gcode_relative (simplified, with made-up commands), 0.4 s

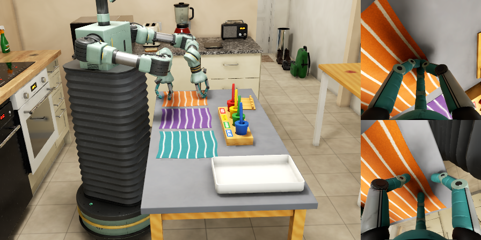R 307 127 15, 0 1 -100, -79 61 0, 50, tips 0 -33 146, 29 16 146, -29 16 147. L 509 200 17, 25 9 -96, 90 36 26, 0, tips 0 4 148, 5 -4 147, -6 -4 147. Base. Camera 1113 -1667 739, -34 85 -41, 93 36 -3

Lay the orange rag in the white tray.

T1 G91 G1 X-0.2 Y-0.1 Z4.8 A0.0 B0.0 C0.0 S53.7
T1 M100 (thumb) 0.0 -2.9 0.9
T1 M100 (index) 1.4 1.3 -0.3
T1 M100 (middle) -3.9 1.9 -0.5
T2 G91 G1 X-0.1 Y-0.6 Z4.3 A0.0 B0.0 C0.0 S51.7
